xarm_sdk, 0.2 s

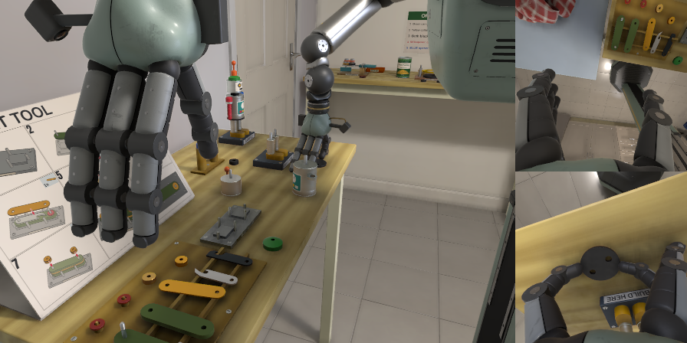R 352 -350 858, -1 0 -100, 29 96 -1, 50, tips 0 -35 133, 23 96 135, 0 32 133, -23 100 131. L 356 432 1147, 0 0 -100, 0 -100 0, 126, tips 0 76 145, 23 -74 147, 0 -74 147, -23 -74 147. Base. Camera 202 685 1269, 28 -88 -39, -96 -30 -1
right.set_servo_cartesian([352.3, -350.4, 857.8, -179.7, -0.4, 163.0])
right.set_gripper_position(334)
right.move_thumb(0.0, -35.5, 133.2)
right.move_index(23.0, 95.9, 134.9)
right.move_middle(0.0, 31.8, 133.5)
right.move_ring(-23.0, 100.2, 131.4)
left.set_servo_cartesian([355.8, 431.9, 1147.0, 179.9, 0.1, 0.0])
left.set_gripper_position(850)
left.move_thumb(0.0, 75.7, 144.9)
left.move_index(23.0, -74.0, 146.6)
left.move_middle(0.0, -74.0, 146.6)
left.move_ring(-23.0, -74.0, 146.6)
base.move(0.0, 0.0, 0.0)

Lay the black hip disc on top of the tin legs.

right.set_servo_cartesian([352.5, -350.6, 867.0, -179.8, -0.5, 162.9])
right.set_gripper_position(235)
right.move_thumb(0.0, -31.8, 132.1)
right.move_index(23.0, 96.4, 134.2)
right.move_middle(0.0, 26.2, 130.4)
right.move_ring(-23.0, 96.1, 135.0)
left.set_servo_cartesian([356.8, 431.1, 1147.1, 179.9, 0.2, 0.0])
base.move(0.0, 0.1, 0.0)
